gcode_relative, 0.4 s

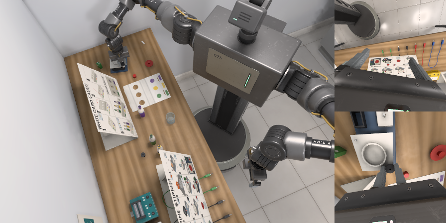R 165 -649 69, 0 0 -100, -78 63 0, 24. L 399 260 327, 0 0 -100, 83 55 0, 110. Base. Camera 719 159 1338, -31 -28 -91, -57 82 -6

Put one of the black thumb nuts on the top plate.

T1 G91 G1 X0.7 Y-0.5 Z0.6 A0.0 B0.0 C0.0 S38.6
